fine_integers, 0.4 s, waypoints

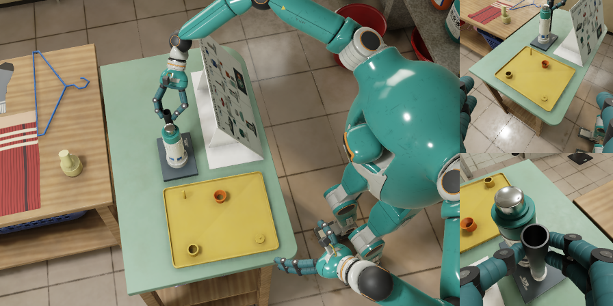R 587 -425 202, 50 55 -66, 74 -67 0, 19, tips 0 -19 145, 12 17 146, -12 16 146. L 464 190 384, 26 -77 -59, -95 -30 -4, 126, tips 0 75 145, 12 -74 147, -12 -74 147. Base. Camera 775 521 1660, -18 -44 -88, -90 44 -3
58683,-42464,20229,-23727,-10528,-10711,1873,0,-1910,14481,1152,1745,14638,-1152,1601,14602,46400,19009,38393,19363,-14485,10214,12610,0,7515,14544,1152,-7410,14652,-1152,-7409,14652,0,0,0

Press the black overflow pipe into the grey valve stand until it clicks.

58740,-42456,18606,-23608,-10559,-10860,423,0,-619,13985,1151,707,14296,-1151,772,14308,46403,18995,38411,19366,-14485,10211,12610,0,7516,14544,1151,-7410,14652,-1152,-7410,14652,-5,5,-1
